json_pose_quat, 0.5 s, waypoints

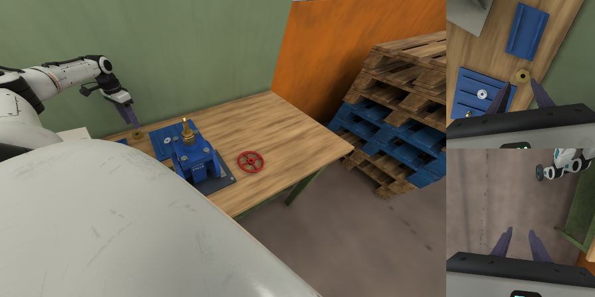R 381 -588 1128, 1 0 -100, 40 92 0, 45. L 279 745 869, 0 -1 -100, -15 99 -1, 55. Base. Head 40 49. Camera 129 51 1327, 50 43 -75, 64 -76 0
{"right": {"position": [0.381, -0.588, 1.128], "rotation": [0.003, 0.205, 0.979, 0.000], "gripper": 0.045}, "left": {"position": [0.279, 0.745, 0.869], "rotation": [0.001, 0.077, -0.997, 0.004], "gripper": 0.055}, "base": [0.000, 0.000, 0.000], "head": [0.700, 0.850]}

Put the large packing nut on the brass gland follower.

{"right": {"position": [0.382, -0.588, 1.128]}, "left": {"position": [0.271, 0.754, 0.835], "rotation": [0.001, 0.084, -0.996, 0.000]}}
